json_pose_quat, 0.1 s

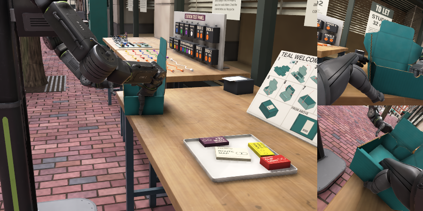R 407 -98 814, -15 -9 -99, -4 100 -8, 4, tips 13 29 104, 17 46 103, 4 45 103, -10 43 101, -23 46 91. L 373 155 852, 41 -82 -40, -88 -25 -40, 81, tips 12 10 102, 17 -93 102, 3 -95 101, -10 -92 101, -23 -90 84. Base. Camera 156 -1387 1236, 24 93 -29, 97 -25 1
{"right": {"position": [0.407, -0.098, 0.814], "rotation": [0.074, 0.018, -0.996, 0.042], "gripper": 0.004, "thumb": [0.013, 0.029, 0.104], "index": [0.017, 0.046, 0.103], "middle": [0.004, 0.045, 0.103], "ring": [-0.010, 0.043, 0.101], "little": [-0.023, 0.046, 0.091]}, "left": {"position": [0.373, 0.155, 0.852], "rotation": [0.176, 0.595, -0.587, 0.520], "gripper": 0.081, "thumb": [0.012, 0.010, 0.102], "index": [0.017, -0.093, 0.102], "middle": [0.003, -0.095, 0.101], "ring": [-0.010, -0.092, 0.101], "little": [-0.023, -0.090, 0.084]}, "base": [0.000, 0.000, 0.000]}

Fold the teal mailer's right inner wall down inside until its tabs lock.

{"right": {"position": [0.406, -0.099, 0.809], "rotation": [0.086, 0.017, -0.995, 0.042], "gripper": 0.000, "thumb": [0.015, 0.052, 0.094], "index": [0.017, 0.038, 0.101], "middle": [0.004, 0.044, 0.103], "ring": [-0.010, 0.044, 0.101], "little": [-0.022, 0.046, 0.091]}, "left": {"position": [0.382, 0.165, 0.862], "rotation": [0.157, 0.521, -0.662, 0.516], "thumb": [0.012, 0.008, 0.103], "index": [0.018, -0.091, 0.103], "middle": [0.003, -0.093, 0.103], "ring": [-0.010, -0.090, 0.102], "little": [-0.023, -0.088, 0.085]}}
